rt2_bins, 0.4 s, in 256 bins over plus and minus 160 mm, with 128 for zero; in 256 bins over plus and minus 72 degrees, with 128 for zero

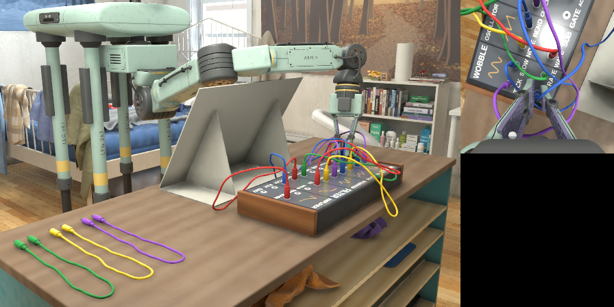R 789 173 79, 9 -20 -98, -94 -34 -2, 10. Base. Camera 1338 -927 368, -64 73 -24, 76 65 0

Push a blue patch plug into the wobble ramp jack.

0 129 128 130 128 128 128 167 128 128 128
